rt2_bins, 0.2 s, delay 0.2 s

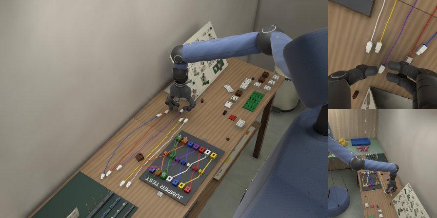R 853 -473 37, 0 -5 -100, 90 43 -2, 19, tips 0 -21 159, 15 20 160, -15 20 160. Base. Camera -80 654 1445, 49 -53 -69, -73 -68 -1

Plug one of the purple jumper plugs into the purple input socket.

0 128 128 120 128 128 128 223 128 128 128 128 128 128 128 128 128 128 128 128
